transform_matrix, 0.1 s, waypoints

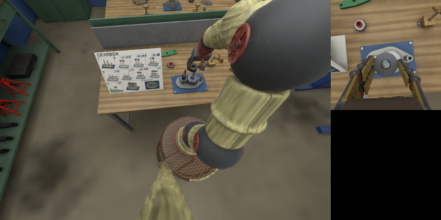R 418 -261 216, 29 -14 -95, -44 -90 0, 56. Camera 23 162 841, 32 -17 -93, -47 -88 0
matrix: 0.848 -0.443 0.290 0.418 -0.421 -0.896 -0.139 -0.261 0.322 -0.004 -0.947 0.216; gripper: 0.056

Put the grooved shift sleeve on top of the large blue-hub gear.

matrix: 0.836 -0.466 0.289 0.413 -0.439 -0.885 -0.157 -0.283 0.329 0.005 -0.944 0.208; gripper: 0.047
